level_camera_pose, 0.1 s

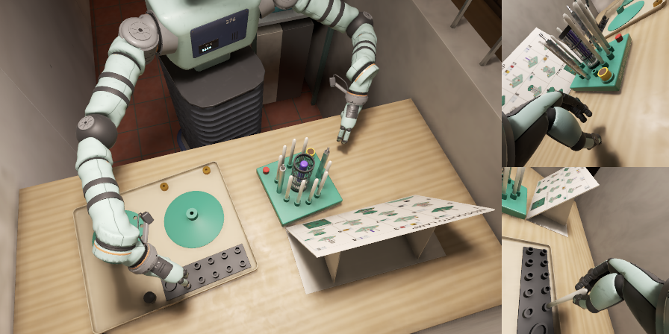R -177 845 152, -1 100 0, 88 1 -48, 4, tips 13 28 104, 20 46 105, 6 45 105. L 285 937 611, 0 100 0, 19 0 98, 30, tips 12 -18 105, 20 -61 106, 5 -61 105. Base. Camera 1000, 0 89 46, 100 1 0
R456711288499600500588501452004t500500500i500500500m500500500 L571734403500600500519500598030t500500500i500500500m500500500 B500500500

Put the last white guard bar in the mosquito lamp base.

R456708288499600500588500452001t500502499i499500499
